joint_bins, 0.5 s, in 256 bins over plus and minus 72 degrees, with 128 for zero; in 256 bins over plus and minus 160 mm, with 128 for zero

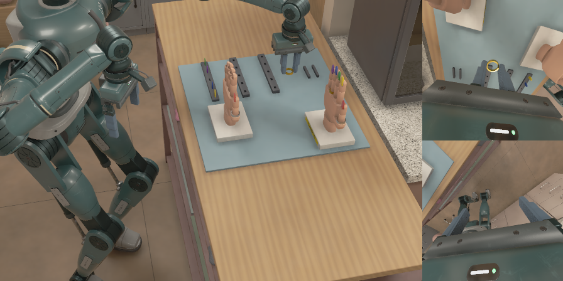R joints 129 64 -92 110 -62 114 -128, 353 -298 1219, 0 0 -100, 0 -100 0, 110. L joints 99 14 -104 32 105 -92 -42, 643 212 1049, 0 0 -100, -86 -50 1, 25. Torso joints 423. Base. Camera 892 -1263 2215, -23 67 -70, 95 32 0

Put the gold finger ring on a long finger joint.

128 128 128 128 128 128 128 255 133 135 129 149 128 127 141 1 128 128 128 128
